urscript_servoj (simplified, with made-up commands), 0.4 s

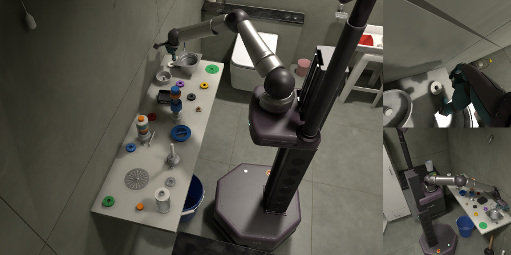R joints 59 78 43 57 88 -44 -113, 580 -490 896, -10 -5 -99, 49 -87 -1, 34, tips 15 13 110, 15 81 111, 6 44 74, -10 40 66, -21 39 59. Torso joints 783. Base. Camera 285 961 2070, 8 -63 -77, -99 -12 0
servoj([1.0215, 1.3547, 0.7498, 0.9894, 1.5446, -0.7720, -1.9739])
rq_move(165)
set_thumb([0.015, 0.013, 0.110])
set_index([0.015, 0.081, 0.111])
set_middle([0.006, 0.044, 0.074])
set_ring([-0.010, 0.040, 0.066])
set_little([-0.021, 0.039, 0.059])
set_torso([0.783])
set_base([0.000, 0.000, 0.0000])

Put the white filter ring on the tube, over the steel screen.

servoj([0.9803, 1.4277, 0.7315, 0.8867, 1.5316, -0.7635, -1.9997])
rq_move(164)
set_thumb([0.016, 0.014, 0.110])
set_base([0.000, 0.000, 0.0001])
